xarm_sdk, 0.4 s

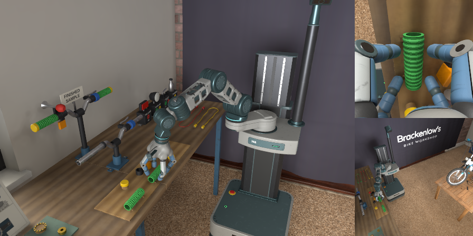R 617 -341 833, 0 -17 -99, -69 -72 12, 66, tips 0 -42 157, 43 0 158, 0 43 158, -42 0 158. Base. Camera 1513 204 1570, -81 -40 -42, -44 90 -2
arm.set_servo_cartesian([617.3, -340.8, 833.1, 173.0, -6.9, -43.0])
arm.set_gripper_position(349)
arm.move_thumb(0.0, -42.3, 157.3)
arm.move_index(42.5, 0.0, 157.7)
arm.move_middle(0.0, 42.6, 157.6)
arm.move_ring(-42.4, 0.0, 157.6)
base.move(0.0, 0.0, 0.0)

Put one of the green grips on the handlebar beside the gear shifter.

arm.set_servo_cartesian([617.4, -341.0, 828.8, 173.1, -6.9, -43.0])
arm.set_gripper_position(315)
arm.move_thumb(0.0, -37.3, 157.3)
arm.move_index(36.5, 0.0, 157.7)
arm.move_middle(0.0, 37.6, 157.6)
arm.move_ring(-37.1, 0.0, 157.4)
base.move(0.1, 0.0, 0.0)
